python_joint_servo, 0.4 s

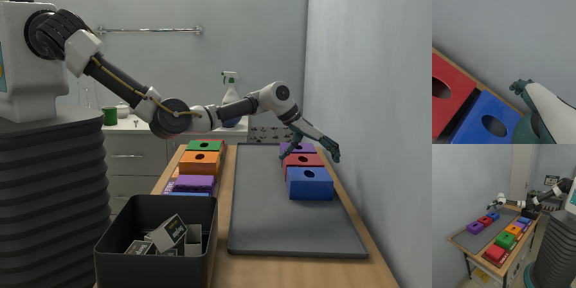R joints 36 30 61 3 -69 37, 554 -562 104, 0 1 -100, 65 -76 -1, 96, tips 15 -31 112, 21 124 112, 4 125 113, -13 125 110, -29 121 89. Torso joints 399. Base. Camera -455 -1178 486, 68 68 -28, 70 -71 -1
arm.servo_j([0.627, 0.532, 1.066, 0.056, -1.212, 0.653])
arm.gripper.move(0.096)
arm.move_thumb(0.015, -0.031, 0.112)
arm.move_index(0.021, 0.124, 0.112)
arm.move_middle(0.004, 0.125, 0.113)
arm.move_ring(-0.013, 0.125, 0.110)
arm.move_little(-0.029, 0.121, 0.089)
torso.move(0.399)
base.move(0.000, 0.000, 0.000)

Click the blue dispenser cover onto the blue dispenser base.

arm.servo_j([0.620, 0.530, 1.063, 0.054, -1.203, 0.657])
arm.move_little(-0.029, 0.121, 0.088)
